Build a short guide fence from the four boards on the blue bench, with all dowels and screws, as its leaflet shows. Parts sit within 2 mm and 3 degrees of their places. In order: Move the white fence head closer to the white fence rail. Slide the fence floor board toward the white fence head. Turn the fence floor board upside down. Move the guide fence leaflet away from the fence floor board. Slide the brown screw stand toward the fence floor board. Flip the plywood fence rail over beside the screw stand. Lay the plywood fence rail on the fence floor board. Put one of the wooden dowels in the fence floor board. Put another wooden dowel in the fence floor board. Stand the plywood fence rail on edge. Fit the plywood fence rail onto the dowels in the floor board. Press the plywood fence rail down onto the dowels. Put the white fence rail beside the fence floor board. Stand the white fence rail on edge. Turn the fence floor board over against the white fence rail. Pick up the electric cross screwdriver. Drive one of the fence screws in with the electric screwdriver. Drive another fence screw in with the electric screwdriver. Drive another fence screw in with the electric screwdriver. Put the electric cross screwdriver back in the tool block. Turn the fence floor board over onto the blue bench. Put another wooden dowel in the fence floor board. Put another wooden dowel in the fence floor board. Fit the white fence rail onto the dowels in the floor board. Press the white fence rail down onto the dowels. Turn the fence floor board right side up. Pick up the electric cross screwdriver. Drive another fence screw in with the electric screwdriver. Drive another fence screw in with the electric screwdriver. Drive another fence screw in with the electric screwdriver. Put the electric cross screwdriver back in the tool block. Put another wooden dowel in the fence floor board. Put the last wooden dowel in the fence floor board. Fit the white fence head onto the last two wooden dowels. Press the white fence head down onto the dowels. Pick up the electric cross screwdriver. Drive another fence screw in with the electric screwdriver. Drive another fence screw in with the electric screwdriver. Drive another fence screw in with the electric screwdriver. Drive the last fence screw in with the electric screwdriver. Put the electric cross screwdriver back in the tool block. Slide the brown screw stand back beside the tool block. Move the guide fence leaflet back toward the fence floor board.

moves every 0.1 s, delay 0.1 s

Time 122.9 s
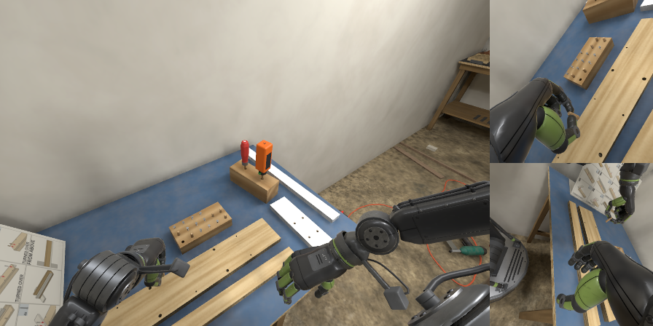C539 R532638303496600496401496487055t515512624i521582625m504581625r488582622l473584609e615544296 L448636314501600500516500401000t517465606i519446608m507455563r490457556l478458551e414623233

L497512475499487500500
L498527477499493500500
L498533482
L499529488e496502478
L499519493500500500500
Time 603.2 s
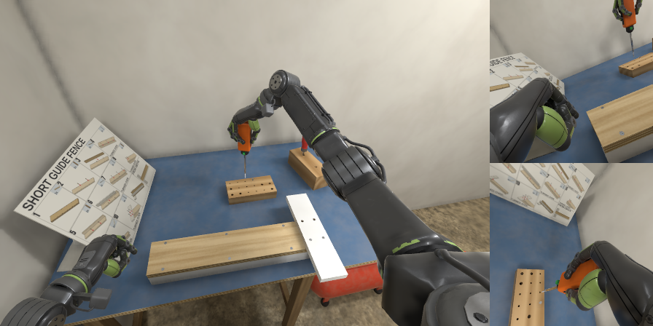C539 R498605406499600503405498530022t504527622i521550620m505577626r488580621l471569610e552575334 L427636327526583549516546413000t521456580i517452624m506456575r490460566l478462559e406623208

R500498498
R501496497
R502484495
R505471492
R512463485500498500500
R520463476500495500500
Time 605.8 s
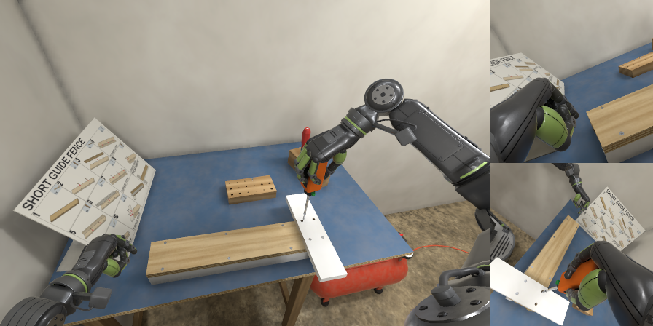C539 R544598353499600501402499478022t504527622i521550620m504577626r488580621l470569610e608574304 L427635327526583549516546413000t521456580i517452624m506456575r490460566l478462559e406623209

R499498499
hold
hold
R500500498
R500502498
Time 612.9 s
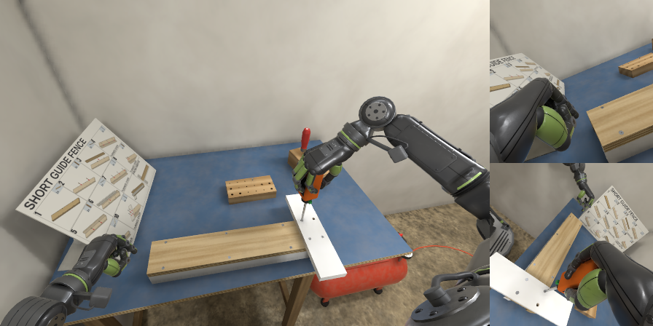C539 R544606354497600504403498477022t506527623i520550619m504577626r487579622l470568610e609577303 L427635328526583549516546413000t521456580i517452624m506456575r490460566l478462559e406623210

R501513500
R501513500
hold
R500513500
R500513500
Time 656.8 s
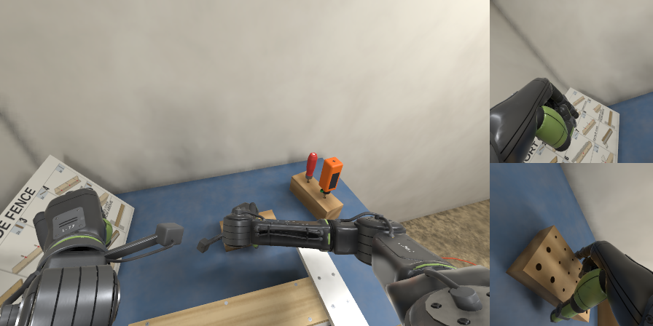C539 R503656358538591517471494596071t516488623i515604624m506543574r490540566l478539560e568605316 L435583312467582547547557433000t521456580i517452624m506456575r490460566l478462559e426620249

hold
Ri500499500
Rt499516501i500487502
Rt500513503i500484504
Rt500530503i501469504m500500498r500500498l501501498
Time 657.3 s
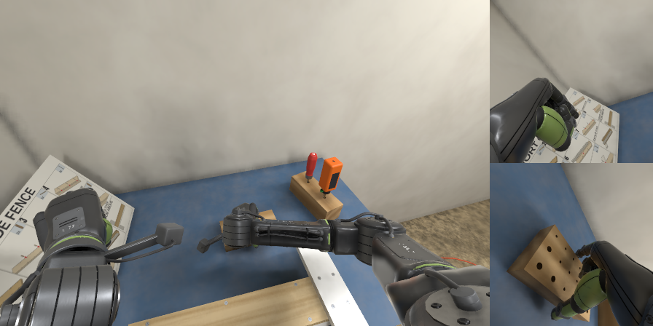C539 R503656358538591516472495596062t515496624i515601624m506543574r490540566l478539560e568605316 L435583312467582547547557433000t521456580i517452624m506456575r490460566l478462559e426620249

Rt502548496i503448497m500500497r500500497
Rt505568485i506431485m500500497l501500497
Rm500500497r500500497l501500497
Rt505567484i506432484m500500497r500500497
Rt506562484i507428484m500500497l500500498
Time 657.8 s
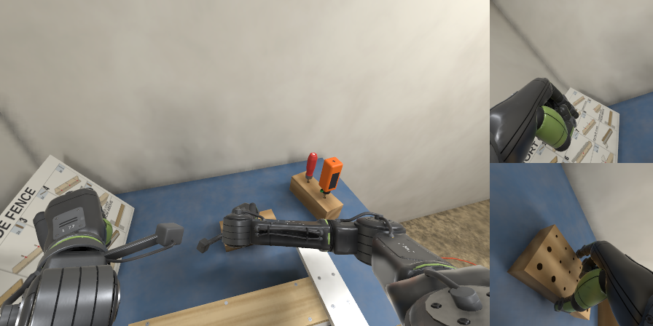C539 R503656358538591516472495596054t514504626i515602623m506543570r490540563l479539556e568605316 L435583312467582547547558433000t521456580i517452624m506456575r490460566l478462559e426620249

R500499500t506557485i506424484m500500497r500500497l500500498
hold
Rt506554485m500500497r500501497l500501498
R500498504
R499498514m500500497r500501498l500501498
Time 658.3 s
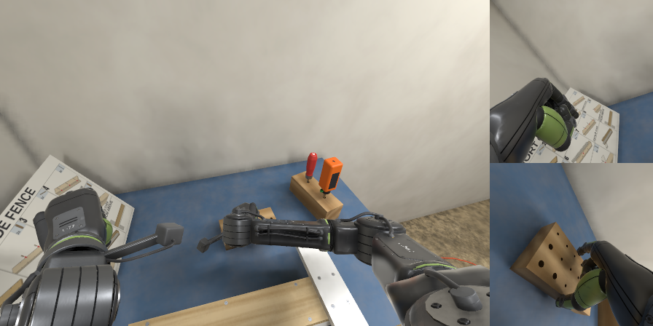C539 R503656358538591515472496596052t514508626i516606621m506543566r490540559l479540553e568605316 L435583312467582547547557433000t521456580i517452624m506456575r490460566l478462559e426620249

R499498525501501500500
R499498532m500501498r500501498l500501499
R499498536
R499498537501500501500t505546490i503430493m500501499l500501499
R499498537501501501500t504537494i502437497m500501498r500501498l500501498
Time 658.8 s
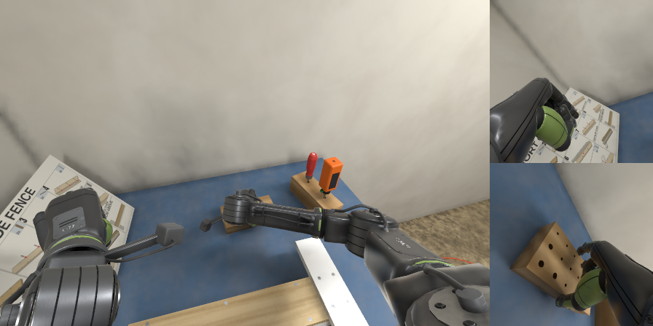C539 R502656374538591515473496596052t514509626i517607621m506544563r490542556l478541551e564603319 L435583312467582547547557433000t521456580i517452624m506456575r490460566l478462559e426620249

R500498537t504528497i498445500
R500498537t506530497i495440498m500501498e484491509
R500497537501501500500t507552488i505427487r499502499e482490509
R499498537t506562486i507430485m500500501r499501500l500500501e479491509
R500498537t504565482i507430481
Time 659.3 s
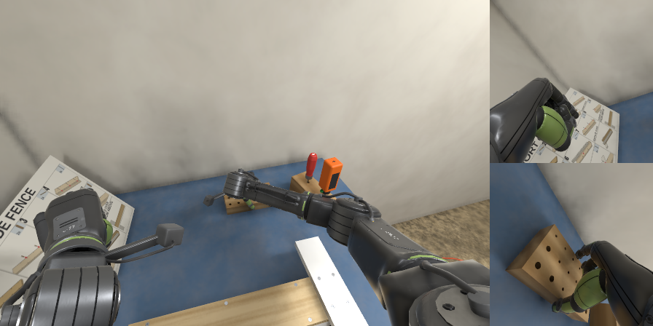C539 R502656393539591514474496597057t518500625i515598624m506546561r490543555l478542550e556599323 L435583312467582547547558433000t521456580i517452624m506456575r490460566l478462559e426620249

R505498534r500500501
R510498528502500501500t503561482i508426481
R515497523t502556483i509422482
R519497520t501551486i508426488l501500500
R520498517t500542491i506431494r500501499
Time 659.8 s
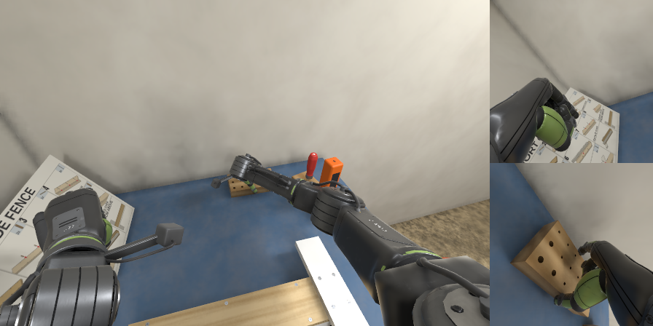C539 R507656411539591514475496597052t518510626i515607620m506545562r490543556l477542551e548595327 L435583312467582547547557433000t521456580i517452624m506456575r490460566l478462559e426619249

R520497513t499533494i504438498m500501498r500501498l500501499
R520497510t498524497i507446502l500501498
R519497507t496515499i507455505m500501497r500501498
R518497504t495509500i505468505r500501498l500501498
R519497503t498533498i503460499m500499501r499500500l500499501
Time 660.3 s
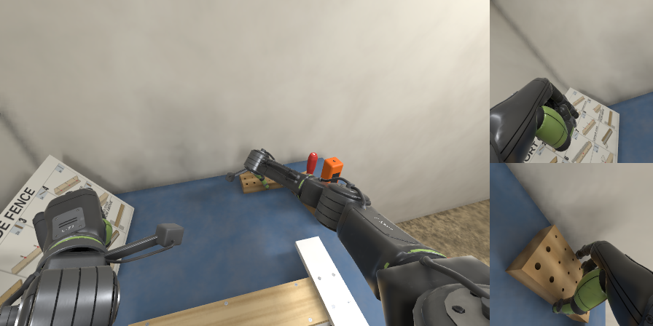C539 R518656418538591515475495597060t516496624i516595625m506546559r490544554l478543549e550593327 L435583312467582547547557433000t521456580i517452624m506456575r490460566l478462559e426619249

R519498503t502561490i504445489m500499503r500499502l501499502
R518498503t504571483i504437481
R519498503t505570482i502436480
R519500503t508566482i497431479
R517497504t511558483i501424479
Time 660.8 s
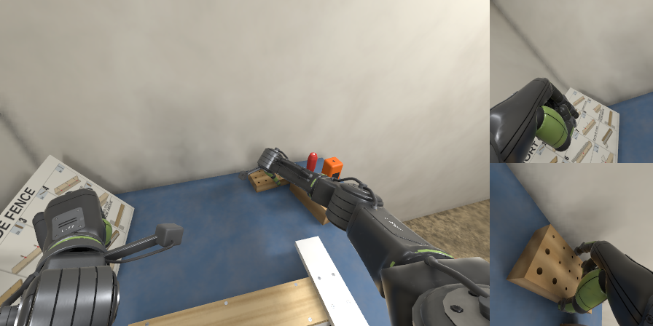C539 R528656420538591515475495597053t510507625i520605622m506545562r490543556l478542550e555593327 L435583312467582547547557433000t521456580i517452624m506456575r490460566l478462559e426620249

R511496502500500500500t509550486i502424487
R507495500t507541490i503429493
R503496499t504532494i503436498m500500499r499501499
Rt502523497i503444502m500501498r499501498l500500499
Rt499515499i504453505l500501498
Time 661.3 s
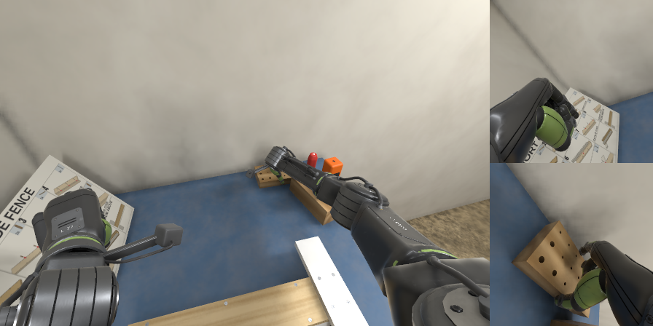C539 R533656422538591515475495597053t518508626i512606620m506545562r490543555l478542550e558592327 L435583312467582547547557433000t521456580i517452624m506456575r490460566l478462559e426620249

Rt498509500i504467505m500501498r500501498
Rt498529499i503460500m500499501r500500501l500500501
Rt502556491i505445490m500499503l501499502
R500497502t504569483i506435481r500499502
R499497505t504570482i505435480
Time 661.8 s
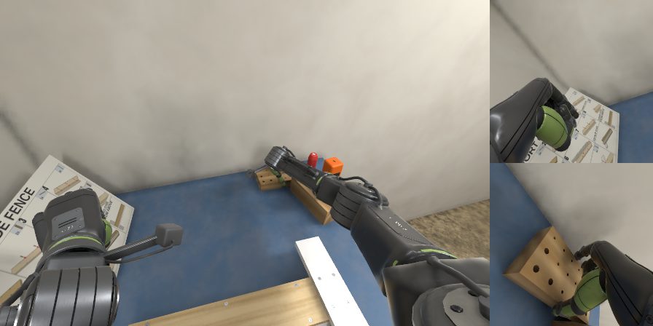C539 R533656422538591515475495597059t516497624i518595626m506545562r490544555l478542550e558592327 L435583312467582547547557433000t521456580i517452624m506456575r490460566l478462559e426620248

R497498503i502432479
Rt505560482i505424479
Rt505548488i504428488m500500499
Rt504538492i502432494r500501499l500500499
Rt503528496i503439500m500500498r500501498
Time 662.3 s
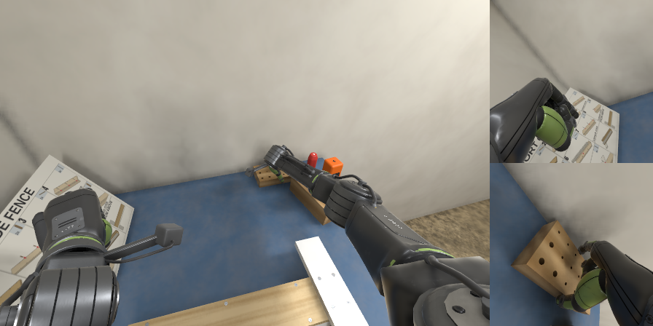C539 R532656424538591515475495597052t516510625i514608619m506545563r490543556l478542551e555591328 L435583312467582547547557433000t521456580i517452624m506456575r490460566l478462559e426620248

Rt500520498i507448503m500501497l500501498
R499496498t498511499i507458505r500501498
R499496498t498520499i505456501m500500499
R499495498t500549494i504449493m500499502r500500501l501499501
Rt503569483i505435481m500499503l501499502
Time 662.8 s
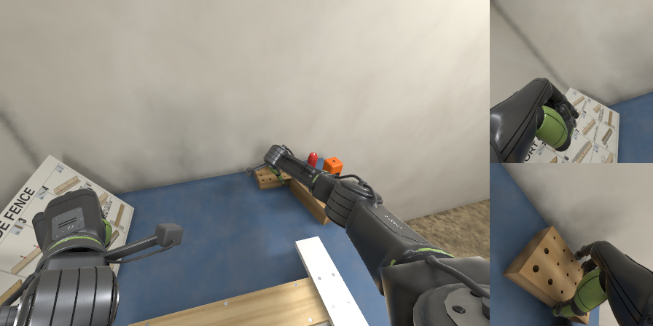C539 R532656424538591515475495597060t516495624i516593625m506546560r490544554l478543549e555591328 L435583312467582547547557433000t521456580i517452624m506456575r490460566l478462559e426620248

Rt503570482
R500497498t505569481i506433479r500500501
Rt503542493i502447495
Rt501502500i499479505m500500499
Rt500488499i501491504r500500499l500500499
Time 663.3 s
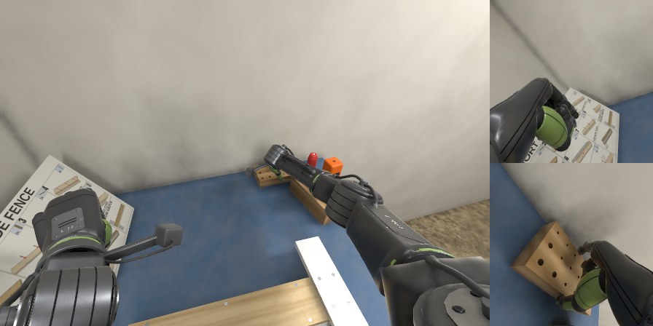C539 R532656424538591515475495597052t515510625i516607620m506545563r490544556l478542551e555591328 L435583312467582547547557433000t521456580i517452624m506456575r490460566l478462559e426620248

Rt499490500i500497503
Rt500493500i500505500m500500501r500499500l500499500
Rt500490498i499509498m500499506r500499502l501498504
Ri499506498r500498506l501498506
Rt500496499i499502500m500498508r500499505
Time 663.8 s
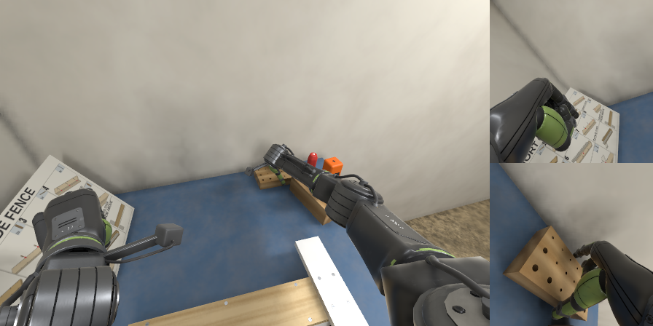C539 R532655424538591515475495597070t515490624i516606623m506545565r490542556l478541552e555591328 L435583312467582547547558433000t521456580i517452624m506456575r490460566l478462559e426620249

Rm500499507r500498507
Rl500500502
Rm500500503r500499505
Ri500499500r500500502l500500502
Rm500500501
Rr500500501l500500502
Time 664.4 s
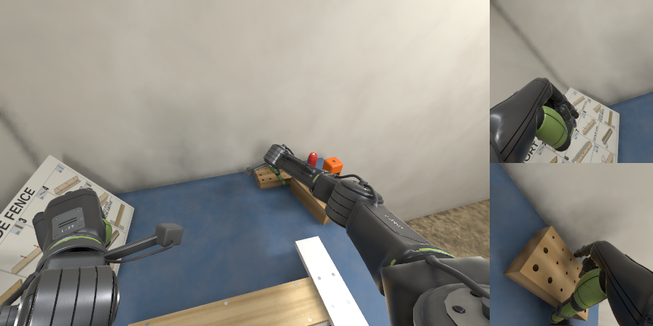C539 R532655424538591515475495597072t515488623i516606624m506543573r490540566l478540557e555591328 L435583312467582547547557433000t521456580i517452624m506456575r490460566l478462559e426620249

hold
hold
Rl501499501
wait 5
R499496498
R497492497
R495486496
R492481496e504492503
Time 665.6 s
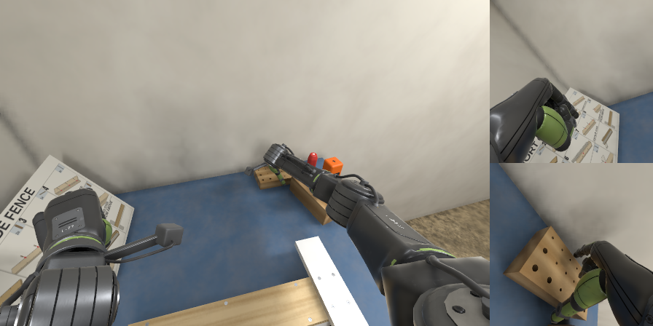C539 R532655424538591515475495597072t515488623i516606623m506543574r490540566l479539560e556591328 L435583312467582547547557433000t521456580i517452624m506456575r490460566l478462559e426620249

R490477495
R490477494
R487477491
R482473485
R476470479
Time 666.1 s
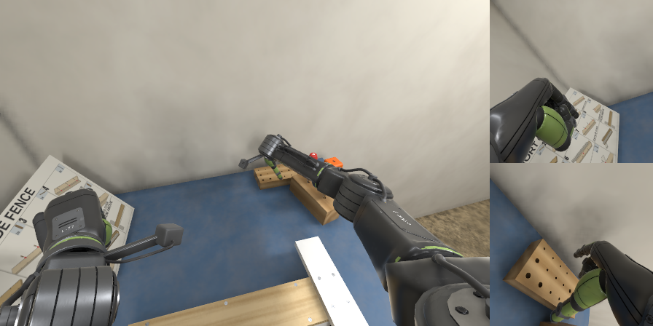C539 R526644421538591515475495597072t515488623i516606623m506543574r490540566l479539560e559588329 L435583312467582547547557433000t521456580i517452624m506456575r490460566l478462559e426620249

R473470475
R474473475
R480478480
R486485486
R493492493
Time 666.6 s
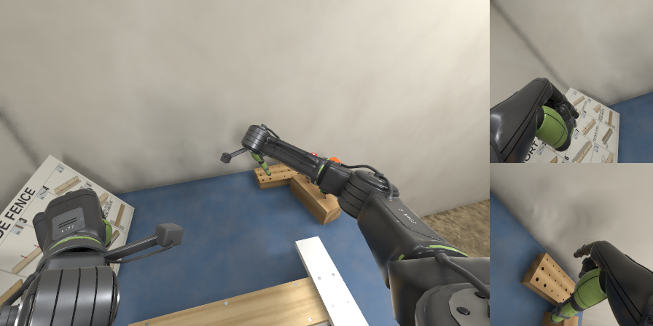C539 R515630411538591516475494597072t515488623i516606623m506543574r490540566l479539560e561586329 L435583312467582547547557433000t521456580i517452624m506456575r490460566l478462559e426620249

hold
hold
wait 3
R499499499
R499500499
hold
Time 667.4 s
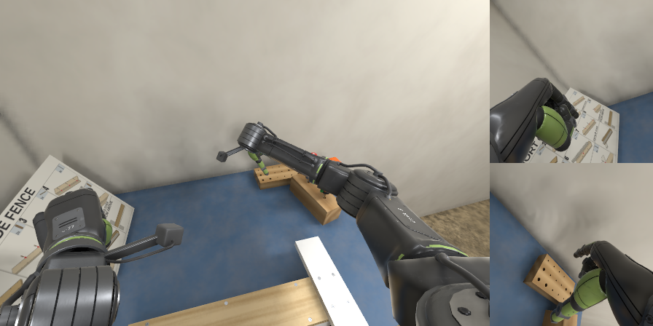C539 R512628409538591515475495597072t515488623i516606623m506543574r490540566l479539560e560586330 L435583312467582547547557433000t521456580i517452624m506456575r490460566l478462559e426620249

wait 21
Rm500500501
Ri501500501m499501510r500499503l500500501
Ri503500501m498512533r499498519l502496510
Ri505500501m498534546r497524548l499507535
Rm498555539r496551552l495537547
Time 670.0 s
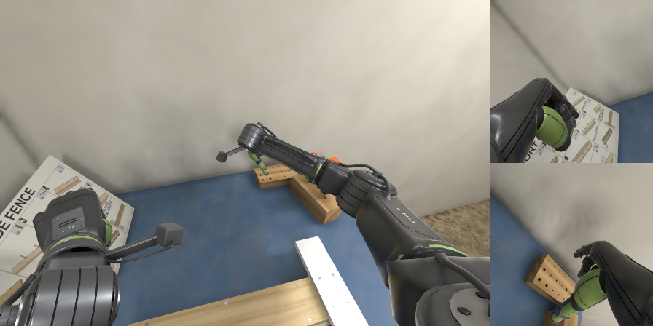C539 R512628409538591515475495597072t515488623i517606624m506544586r490538572l479538562e560586330 L435583312467582547547557433000t521456580i517452624m506456575r490460566l478462559e426620249

Rm499550520r498566534l490564532
Rm500530504r500542510l493554511
Rm500514500r501520498l498531496
Rr500509498l501511496
R497495496499499500500t500510501i500490501m500488500r500493499l501485504
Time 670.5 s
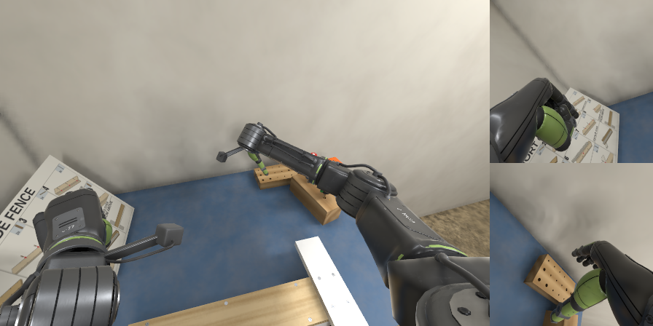C539 R512628409538591515475495597096t515488623i521606624m504602626r488599623l471595606e560586330 L435583312467582547547557433000t521456580i517452624m506456575r490460566l478462559e426620249

R492489491496495500500t500511501i500488501m500489499r500489500l500493503
R487482485493491500500t500515501i500486501m500489500l500493503
R483476481491488501500t500512500i500489500m500488500r500489500l500492501
R480472478490486501500t500512500i500488500m500488500r500489500l501491501e499486505
R478471478489485500500t500513500i500489500m500488500r500489500e495484506
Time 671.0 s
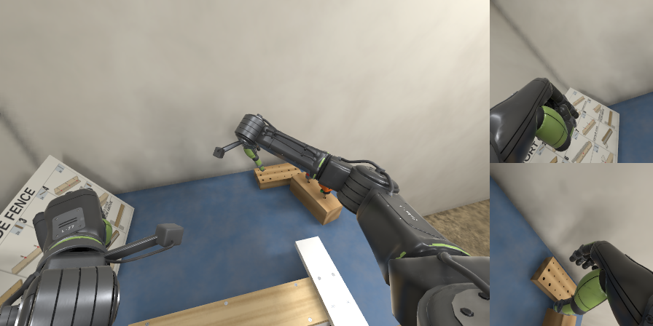C539 R507622403536593511463503593073t515503624i521590626m504591626r488591622l472590609e561583330 L435583312467582547547557433000t521456580i517452624m506456575r490460566l478462559e426620249

R478472478489485500500t500510500i500491500m500495500r500495500l500496500e492485506
R478472478489485501500t500504500i500495500m500495500r500495500
R479472478489485501500t500502500i500497500
R479472477488485500500t500510499i500494499m500496499
R478472477489485500500t500502500i500499500m500499500
